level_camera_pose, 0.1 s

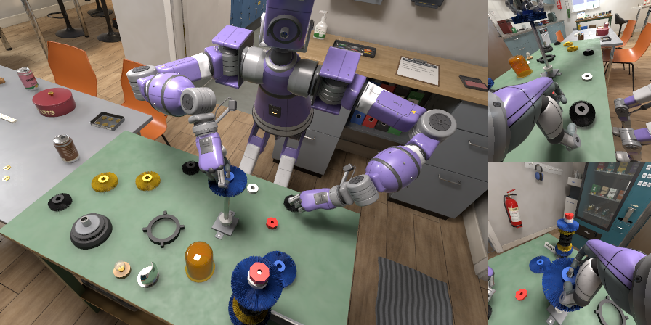R -3 547 487, 39 92 -1, -4 0 -100, 17, tips 17 24 107, 17 67 108, 6 45 63, -10 43 56. L 258 725 554, -5 92 40, 99 0 13, 29, tips 16 -16 107, 16 -78 108, 6 -43 74, -10 -40 66. Base. Camera 776, 5 70 71, 100 -8 0
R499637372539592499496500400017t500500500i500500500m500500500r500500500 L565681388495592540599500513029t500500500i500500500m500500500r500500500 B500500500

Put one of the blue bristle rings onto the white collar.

R499647372539592499496500400002t500508497i502489495r500499501 L565681388495592540599500513030t500501500i500501500m500499499
